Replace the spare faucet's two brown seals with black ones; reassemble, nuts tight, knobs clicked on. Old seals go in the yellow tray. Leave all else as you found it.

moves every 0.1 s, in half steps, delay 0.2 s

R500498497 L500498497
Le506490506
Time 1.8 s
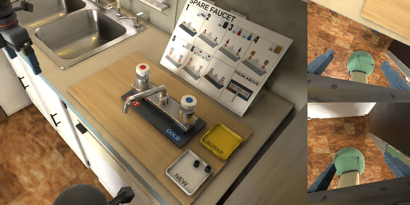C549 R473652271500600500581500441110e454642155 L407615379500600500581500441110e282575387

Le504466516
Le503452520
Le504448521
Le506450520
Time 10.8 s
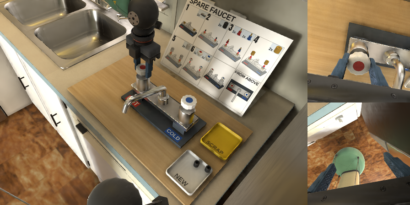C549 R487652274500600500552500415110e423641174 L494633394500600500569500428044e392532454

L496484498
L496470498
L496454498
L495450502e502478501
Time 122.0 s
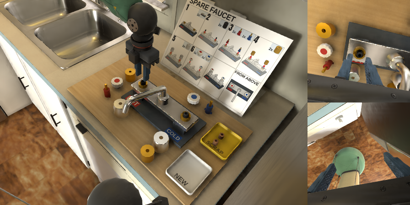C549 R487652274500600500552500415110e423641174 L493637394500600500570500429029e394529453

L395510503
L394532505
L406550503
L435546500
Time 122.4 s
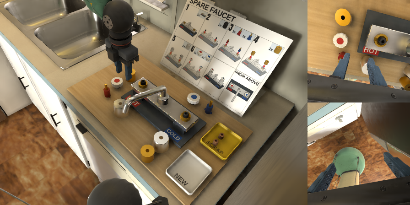C549 R486652274500600500552500415110e424642174 L472638395500600500570499429041e377528460

L466526499
L488510497e505504498
hold
L499496497
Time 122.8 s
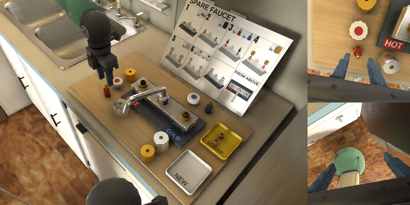C549 R486652274500600500552500415110e424642174 L460646395500600499570499428041e371532462

hold
hold
hold
L499508497
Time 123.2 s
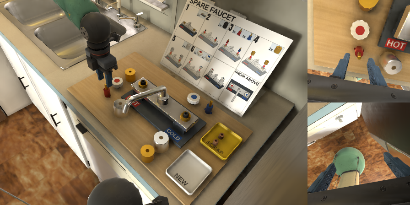C549 R487652274500600500552500415110e424642174 L460647395500600500570500429041e371531462

L500520496
L500534496
L500542496
L499540497
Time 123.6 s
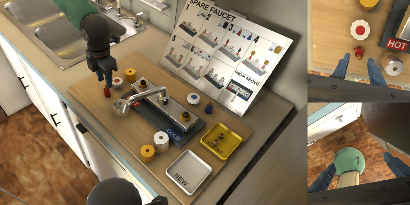C549 R486652274500600500552500415110e424642174 L460649395500600500570500429041e372532462

L498534499
L498520499
L497510497
hold
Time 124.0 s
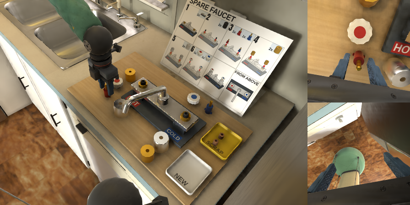C549 R487652274500600500552500415110e424642174 L460658395500600500570500429041e374538460

L499500497
L498498499500500500472
hold
hold
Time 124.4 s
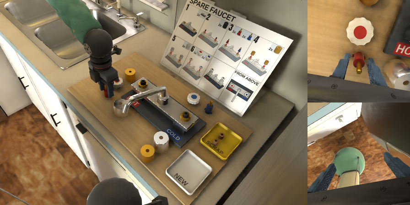C549 R486652274500600500552500415110e424642174 L460660395500600499570500429041e374539460

hold
L499496497
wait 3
L499490497
L503478499e512490496
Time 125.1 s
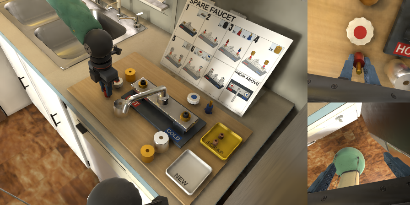C549 R486652274500600500552500415110e424642174 L460660395500600499570500429022e374539460

L518454499e519474497
L538432498
L562420495
L582418495
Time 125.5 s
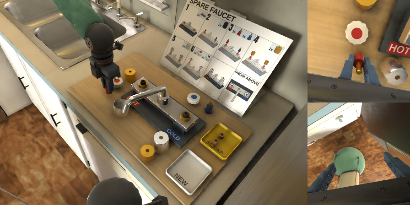C549 R486652274500600500552500415110e424642174 L463653395500600499570500429022e375535460

L595430495
L597450496
L583472497e565494473
L566488497e559502472
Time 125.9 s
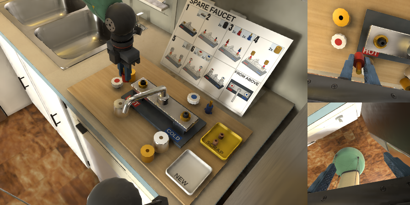C549 R487652274500600500552500415110e424642174 L481638394499600499570500429022e384528458

Re508500507 L540494497501502498500
L516496498
L500504500501500498500
L497504501
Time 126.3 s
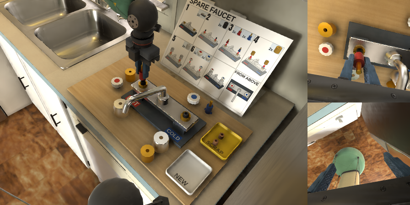C549 R487653274500600500552500415110e424642174 L494636394500600500569500428022e395527453

L496510500
L498508499
hold
hold
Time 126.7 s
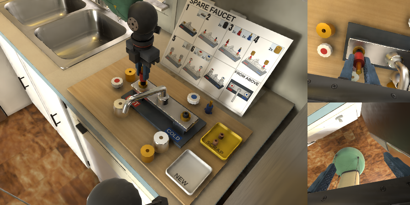C549 R486652274500600500552500415110e424642174 L494638394500600500569500428022e395529453

L498498499
hold
hold
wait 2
L498496499
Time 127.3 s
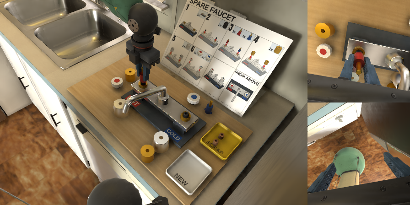C549 R487652274500600500552500415110e424642174 L494638394500600500570500428022e395529452

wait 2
L496496500
hold
L498500499
L498504499
L498508499
L498512499
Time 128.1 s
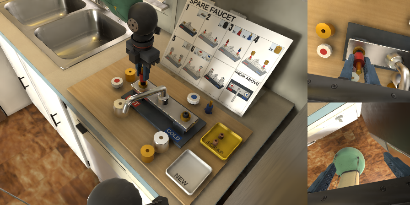C549 R487652274500600500552500415110e424642174 L494638394500600500570500428022e395529453

L498512499
L496510498
L496504498
hold
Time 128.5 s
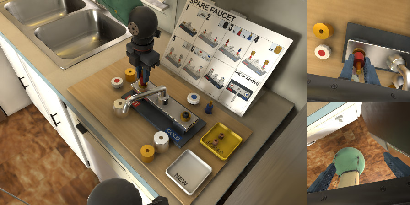C549 R487652274500600500552500415110e424642174 L494641394500600500570500428022e396531452

L498498499
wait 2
L498500499
L498502499500500500518e514502493
hold
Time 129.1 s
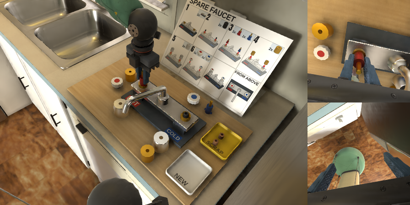C549 R487652274500600500552500415110e424642174 L494642394500600500570500428022e396532452

L498498499
hold
L496496498
L496484498
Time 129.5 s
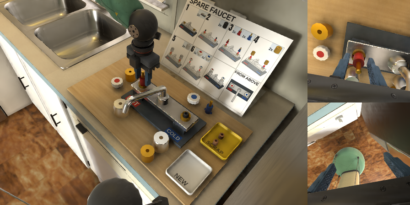C549 R487652274500600500552500415110e424642174 L494643394500600500570500428040e397531452

L498468499
L498444499
L500428500
L512438503
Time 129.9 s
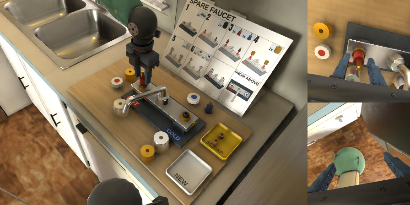C549 R487652274500600500552500415110e424642174 L494639394500600500569500428040e395528453

L529462508
L562484512
L592494514e570510460
Re507502509 L610498506
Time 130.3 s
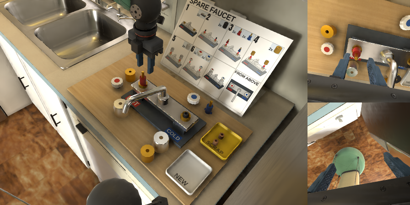C549 R486652274500600500552500415110e424642174 L498628395500600500570500428040e396524453

L614496495
L612498481
L610500467
L601526453
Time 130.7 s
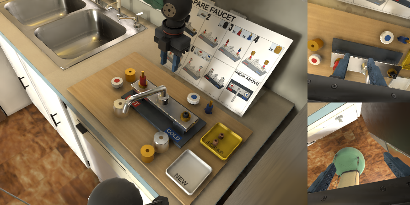C549 R487652274500600500552500415110e424642174 L523628396499600499570500428040e416528440

L594550443e598552402
L586570438
L572572439
L547556452
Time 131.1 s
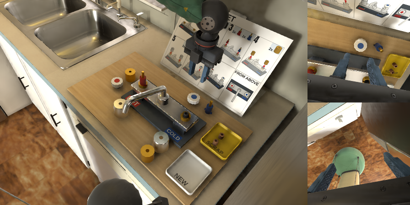C549 R487652274500600500552500415110e423642174 L543634387499600499570500428040e431534426

L523528475
L506510491
R495496502
hold
